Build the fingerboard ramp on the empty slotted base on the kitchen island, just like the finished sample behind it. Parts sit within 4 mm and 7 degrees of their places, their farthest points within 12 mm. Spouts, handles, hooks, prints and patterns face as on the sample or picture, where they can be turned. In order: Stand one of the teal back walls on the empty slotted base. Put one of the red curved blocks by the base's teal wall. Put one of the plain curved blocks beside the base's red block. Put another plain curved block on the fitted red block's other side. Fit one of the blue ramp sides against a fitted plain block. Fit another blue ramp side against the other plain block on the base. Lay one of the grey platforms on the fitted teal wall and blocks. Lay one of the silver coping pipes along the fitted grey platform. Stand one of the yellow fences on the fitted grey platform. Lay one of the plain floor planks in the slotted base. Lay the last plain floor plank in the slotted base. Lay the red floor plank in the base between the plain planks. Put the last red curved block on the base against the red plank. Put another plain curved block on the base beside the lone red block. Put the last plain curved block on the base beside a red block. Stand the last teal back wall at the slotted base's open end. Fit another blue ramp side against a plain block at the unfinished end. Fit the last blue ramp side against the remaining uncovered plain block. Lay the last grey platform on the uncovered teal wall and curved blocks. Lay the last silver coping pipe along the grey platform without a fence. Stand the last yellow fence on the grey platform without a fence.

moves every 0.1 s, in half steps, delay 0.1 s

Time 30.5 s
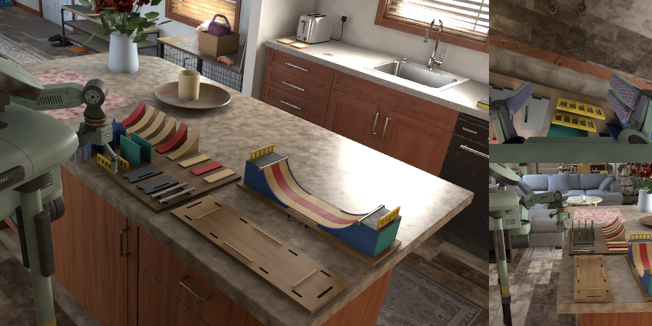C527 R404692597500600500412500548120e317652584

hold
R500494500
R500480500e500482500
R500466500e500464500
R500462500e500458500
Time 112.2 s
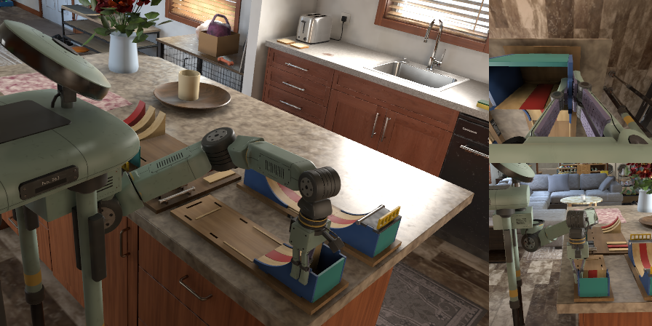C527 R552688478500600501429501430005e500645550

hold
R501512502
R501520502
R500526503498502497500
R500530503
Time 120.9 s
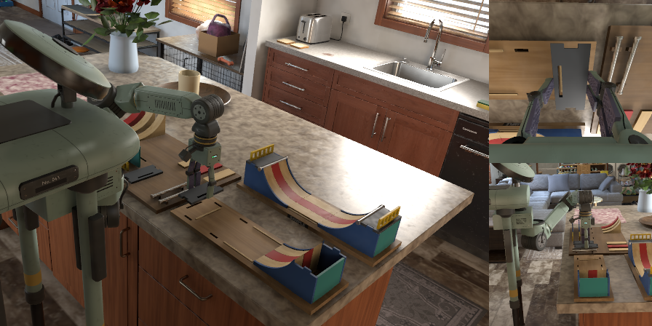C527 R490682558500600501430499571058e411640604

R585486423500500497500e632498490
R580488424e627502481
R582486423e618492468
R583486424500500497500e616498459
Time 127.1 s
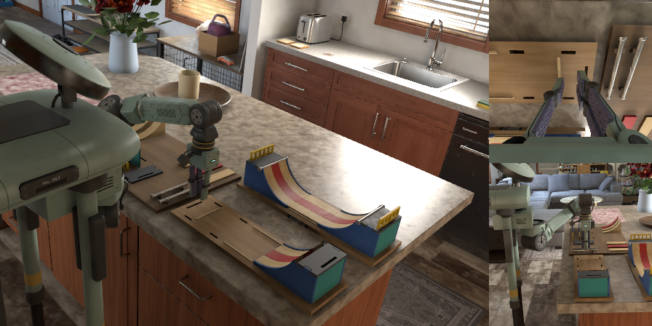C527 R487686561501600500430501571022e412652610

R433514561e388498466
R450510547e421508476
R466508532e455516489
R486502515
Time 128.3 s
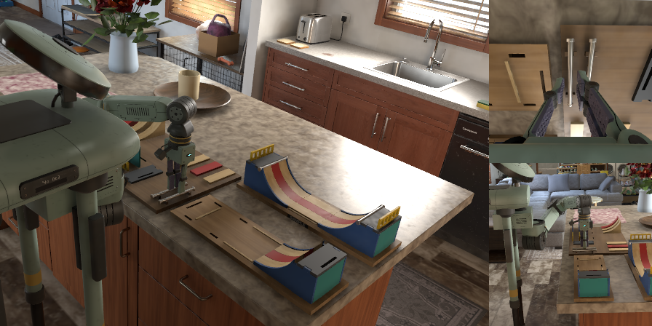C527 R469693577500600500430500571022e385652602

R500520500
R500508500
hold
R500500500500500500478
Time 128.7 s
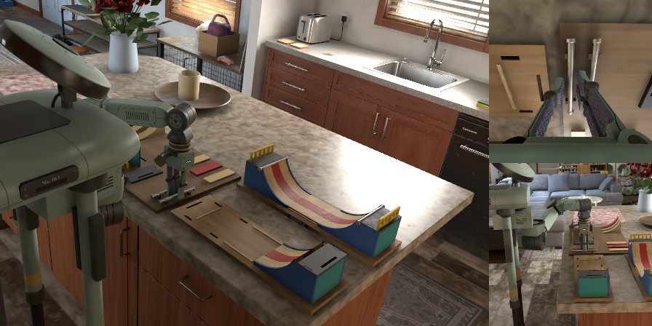C527 R469697577500600500430500571022e384653602

hold
hold
hold
hold
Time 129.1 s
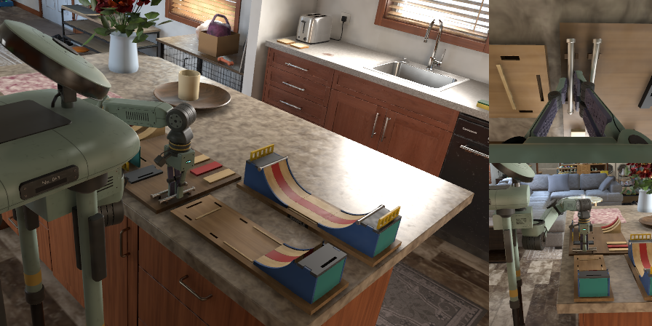C527 R469697577500600500430500571010e384653602

hold
hold
hold
hold
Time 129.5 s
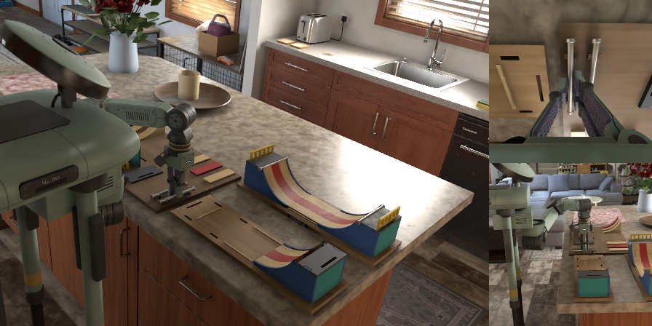C527 R469697577500600500430500571009e384653602

hold
R503486498
R508474491
R525468477
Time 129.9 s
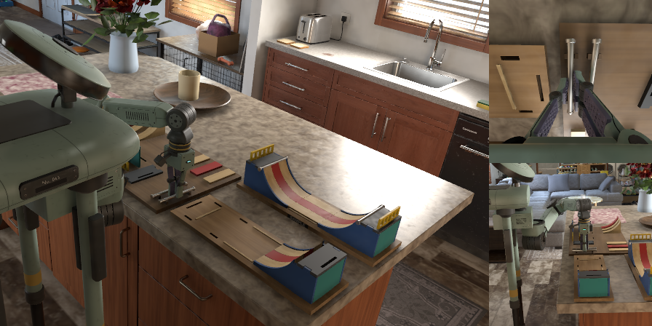C527 R469696577500600500430500571009e384653602

R545472460
R565476443
R576480432e609470520
R582482425e631490526
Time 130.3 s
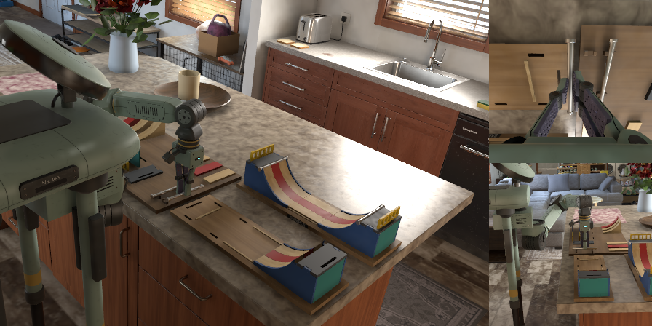C527 R475691571500600501430499571009e395645603

R582484425e632494517
R583482424e634494506
R582482423e630494494
R580482424e629502487
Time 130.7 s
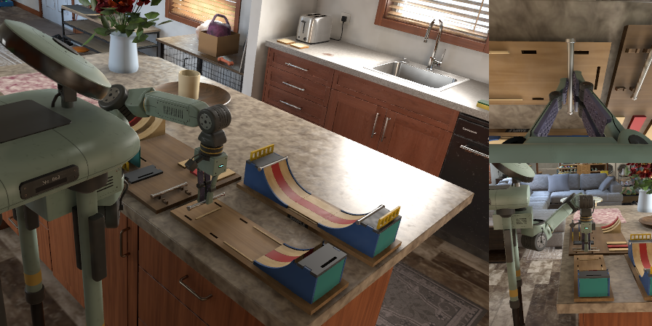C527 R494687554499600500430499571009e423642606

R582482425e624500476
R583482424e618496465
R582482425e616506459
R582482425e608504451
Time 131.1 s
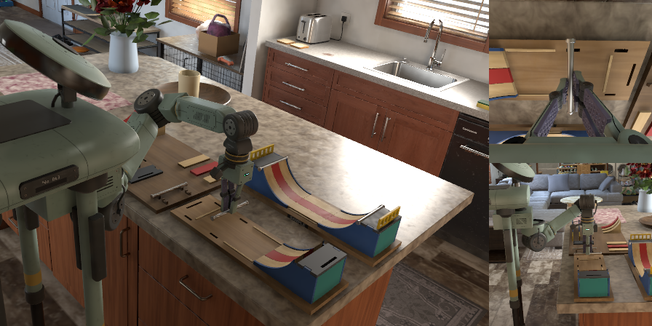C527 R511683538499600500430499571009e449641600

R583484427
R583482424
R582482425499500496500
R582482425e587512429
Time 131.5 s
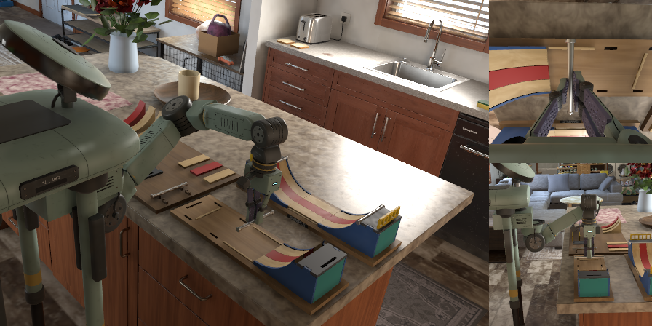C527 R528679522499600500430499571009e471640588

R583482427e585518423
R583484427
R583482427
R575482433
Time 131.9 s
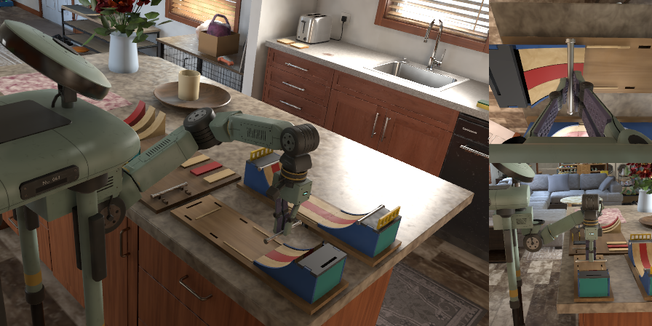C527 R545676506499600500430499571009e487641571

R565488443
R546500461
R527510480
R512512496
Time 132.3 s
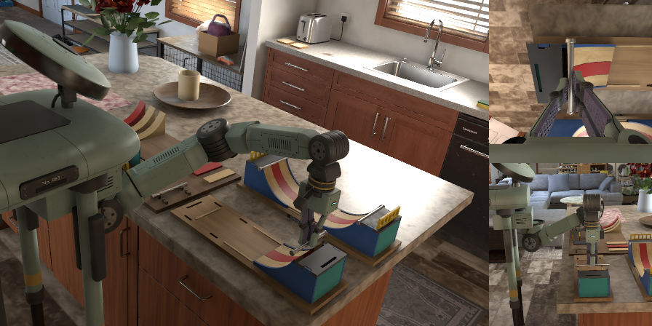C527 R558674494499600500430499571009e496641554

hold
R500500500
hold
R500500500
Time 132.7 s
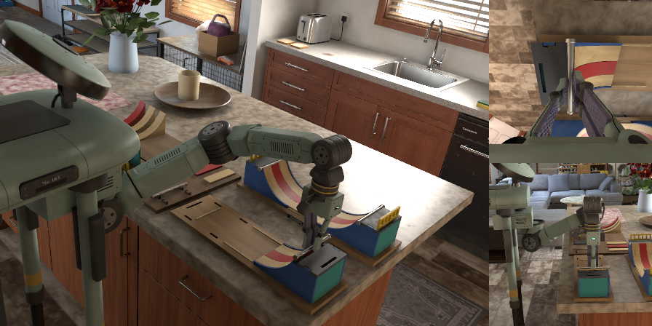C527 R559675493500600500430500571009e497642553

R498506501
R498510501
R498510501
R500508500
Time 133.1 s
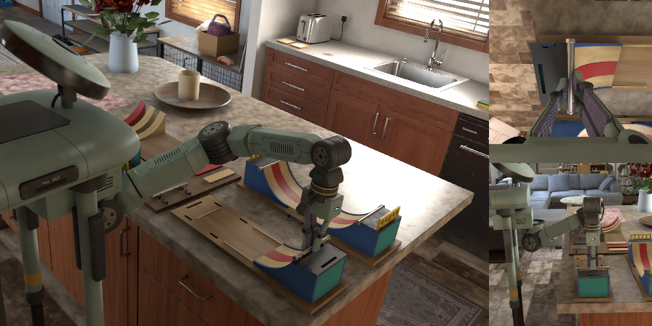C527 R559676493500600500430500571009e497642553

R500506500
R500502500500500500510
R500500500500500500507
hold
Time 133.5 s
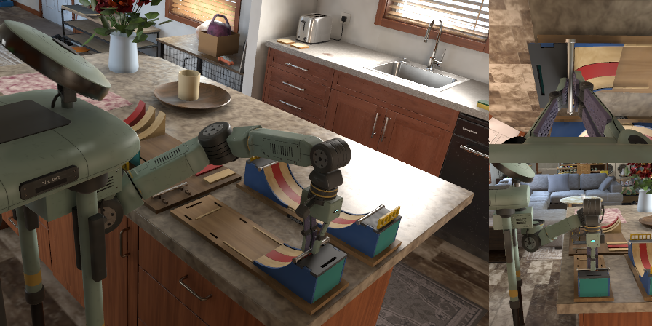C527 R559677493500600500430500571009e497643554

R500500500
hold
hold
R497486502
R493474508500498500505
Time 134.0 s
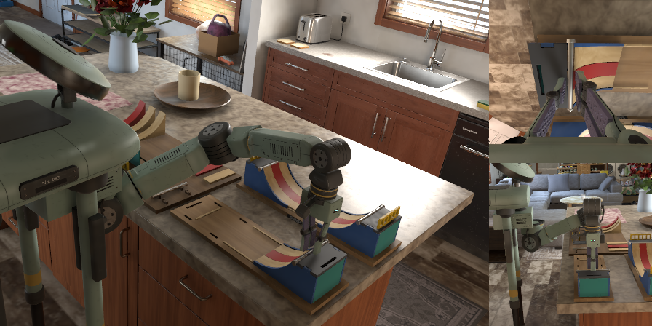C527 R559677493500600500430500571016e497643554

R477474522500492500500
R458484538500486500500
R437494556500482500500
R424498568500476500500
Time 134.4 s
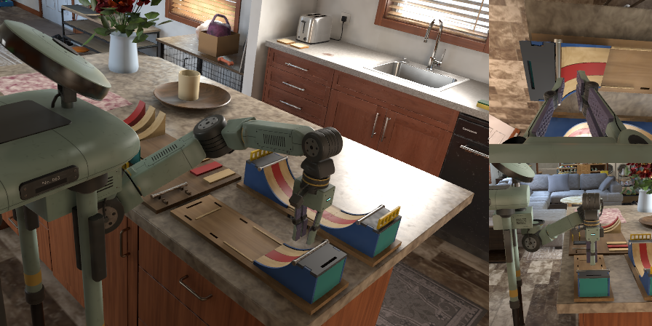C527 R554673497501600500426500567021e494640559

R417500576501474502500
R414500575500474503500
R414502575500474503500
R412502579500472503500
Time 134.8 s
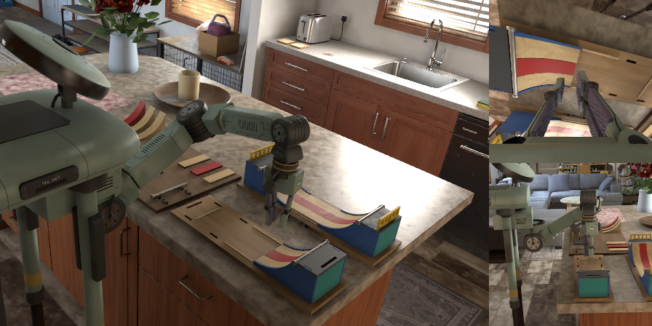C527 R536673514501600500414501552021e480638577

R412502579500472503500
R414502578500472503500
R414502578501472502500
R414502578501472502500e396506554
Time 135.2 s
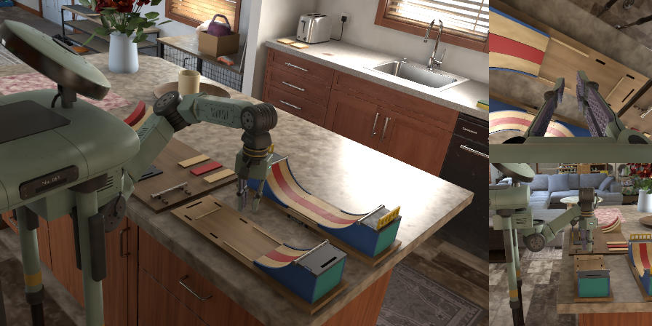C527 R518673530501600500406501534021e462638592

R412502577500474503500e392510549
R414502578500474503500
R412502579500472503500
R415502577500472503500
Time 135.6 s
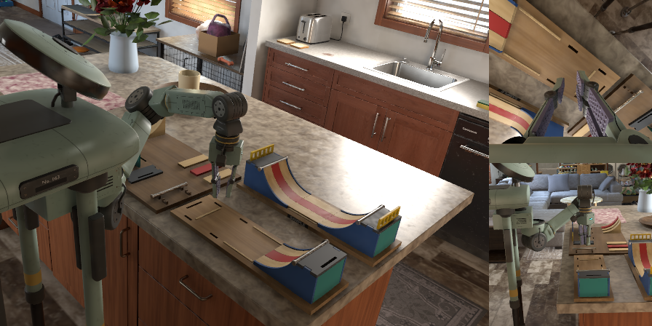C527 R501673546501600500401501515021e440641603

R414500578500472503500
R414500578501474502500e384528511
R415502577501474502500e367510491
R414502578501472502500e353494472
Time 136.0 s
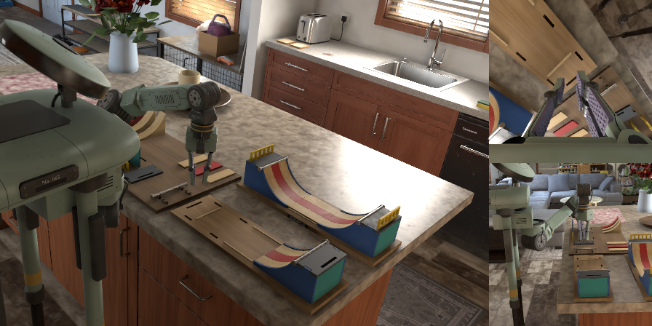C527 R483674562501600500400501496021e417647608

R414500578501474502500e360496461
R416500574500474503500e373498452
R414502578500474503500e379502443
R415500577501472502500e385494431
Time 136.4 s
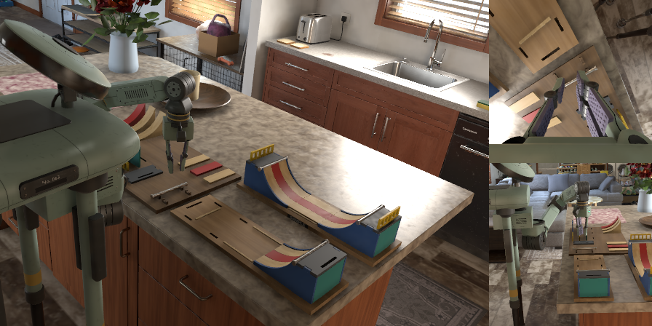C527 R465674578500600500403500477021e388647601

R415500577500472500500e402500433
R415500577500474500500e412496428
R416502579501474502500e429498433
R415500577501474502500e440488428
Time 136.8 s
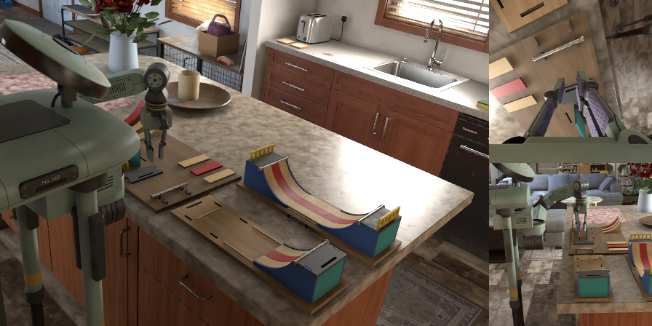C527 R447674594501600499409500459021e366647587

R417500576501474502500e452494441
R415500577501472502500e460502452
R416502579501474502500e471496457
R418502575501474502500e476488458
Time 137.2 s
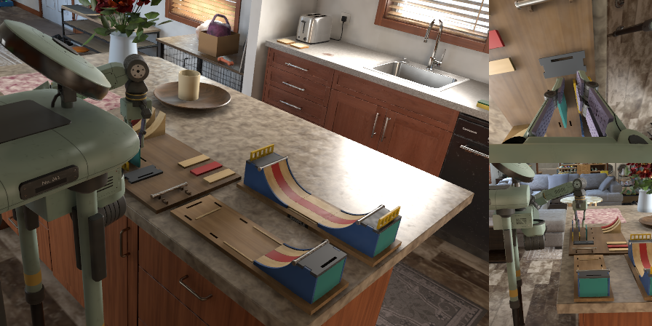C527 R430674610501600499419500442021e355647575

R428504565503478500500e483494470
R445512553503482500500e487506485
R466538535501488502500
R485556516501494502500
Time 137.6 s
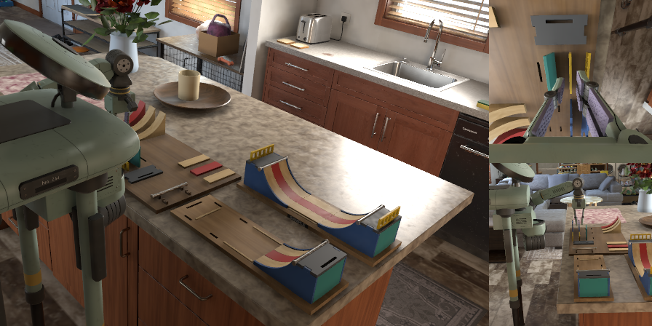C527 R416676622501600500428500431021e351647569

R496556505
R501544502
R500524500
hold
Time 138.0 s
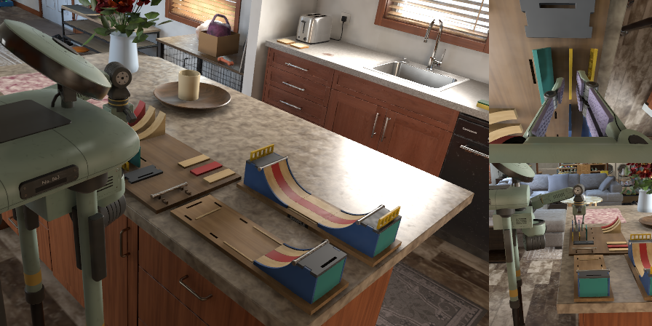C527 R415687623500600500429500430021e349652569

hold
hold
R501508502
R500518500
R500534500
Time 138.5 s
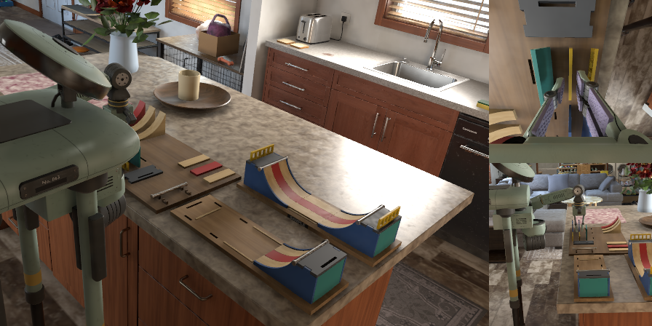C527 R415687624500600500429500430021e348653569

R500542500
R500538500
R500526500
R500512500
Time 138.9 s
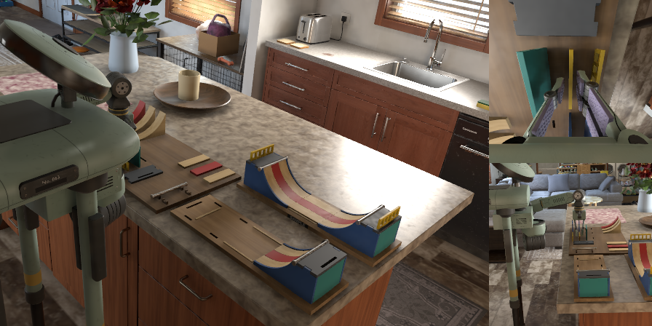C527 R415695623500600500429500430021e347657569

hold
hold
R500500500500500500479
hold
hold
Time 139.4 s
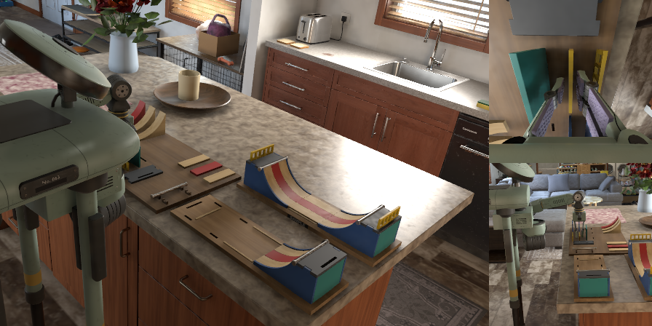C527 R415696624500600500429500430021e347657569

hold
hold
hold
hold
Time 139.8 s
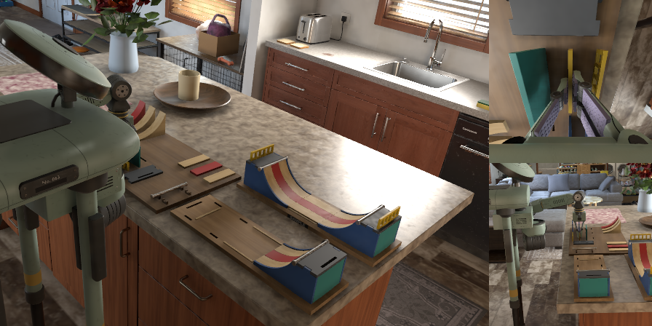C527 R415696624500600500429500430005e347657569

hold
hold
hold
R500484500
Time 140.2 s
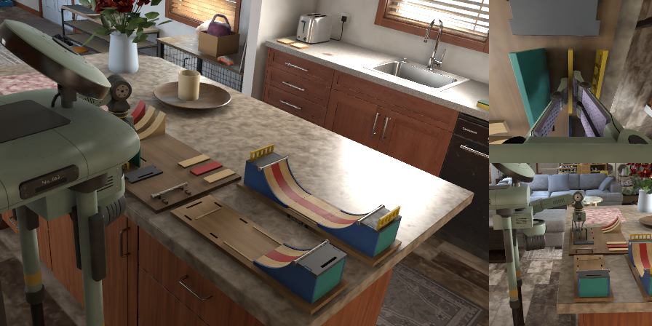C527 R415697624500600500429500430005e347657569

R500466500
R502440499
R505430494500502500500
R519440481500506500500e514464499
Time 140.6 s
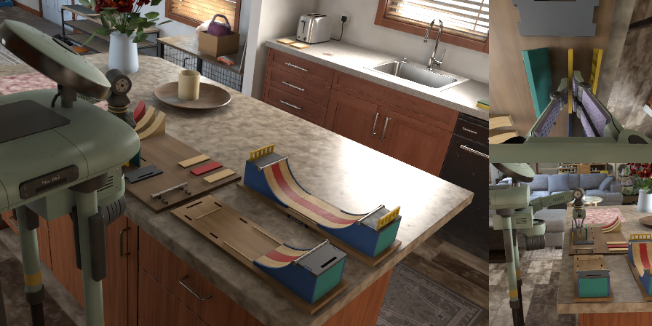C527 R415690623500600500429500430005e348654569

R538460464500512500500e514470502
R560480446500518500500e517478510
R575490433500522500500e520482517
R583492424497524500500e527480523
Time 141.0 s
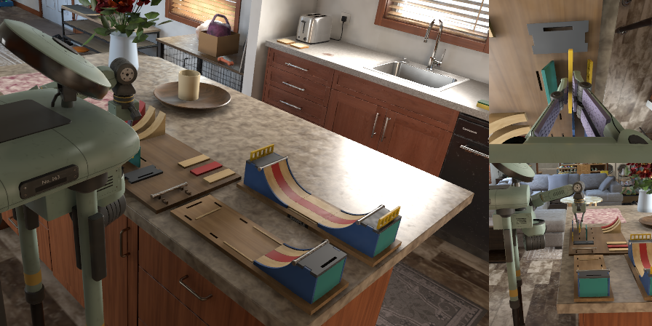C527 R422681617500600501424500435005e351648569

R586492422497526500500e533488538
R588492421499526498500e541494549
R589492422499526498500e549500561
R586492422499526498500e561496562
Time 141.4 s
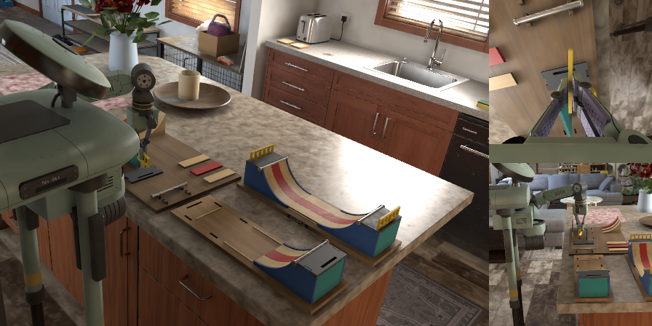C527 R440679601500600501413500450005e357645576

R588492421499526498500e574494567
R590492419499526498500
R589492422497526500500
R588492421497526500500
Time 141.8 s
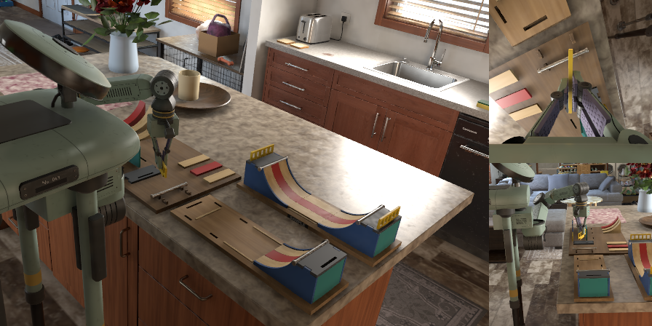C527 R457677585500600501406500467005e371642589

R586492422499524498500e606480546
R588492421500524497500e626496557
R589492422499526498500e638504553
R589490422499526498500e645506542
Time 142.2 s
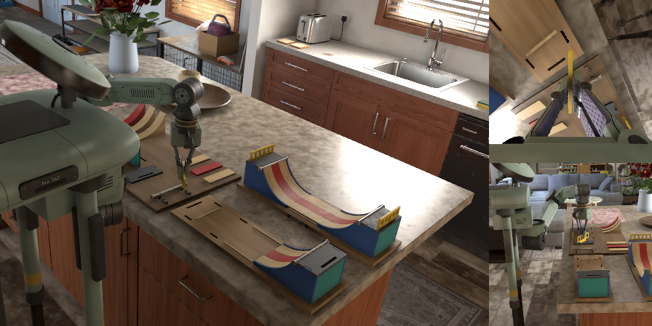C527 R473675570499600501402500482005e394637598

R589490422499526498500e643500522
R586492422499526498500e643504509
R585492423499526498500e636498492
R589490422499526498500e637502484
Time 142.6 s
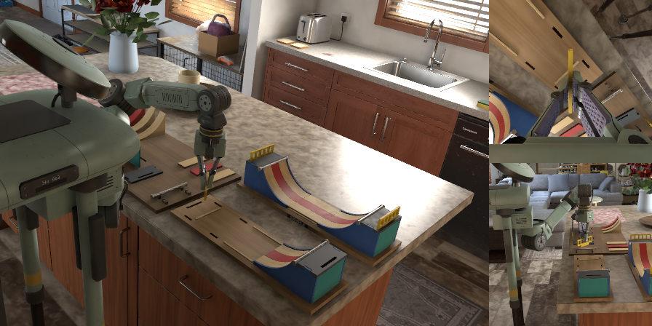C527 R491673554499600500400499500005e423637603

R588490423499524498500e632506473
R586492422499524498500e622500460
R588492423500524497500e607492449
R586490425500524497500e609504445
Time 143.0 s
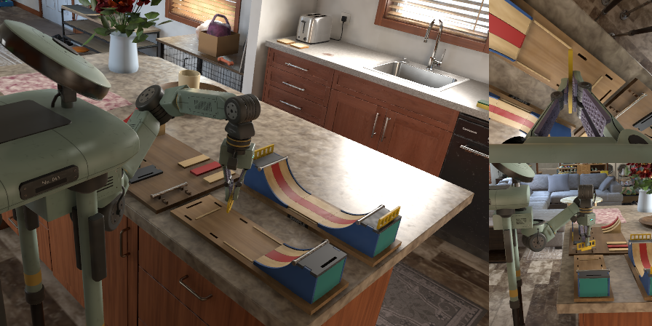C527 R509671537499600500402499519005e451637597

R586490425500526497500e613520442
R589492422499526498500
R588492423499526498500
R586492425500524497500
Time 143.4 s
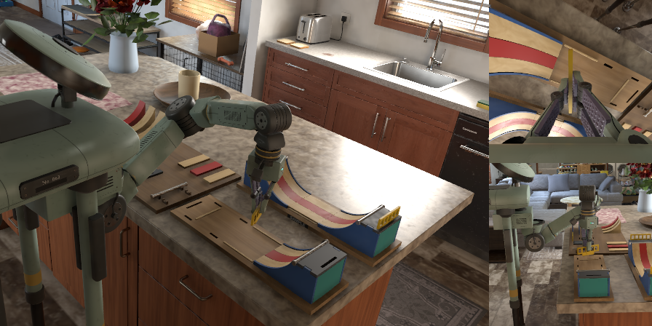C527 R529669519499600500408499538005e474638584

R588492423500526497500
R589492425500526497500
R589490425499526498500
R587490426498524497500
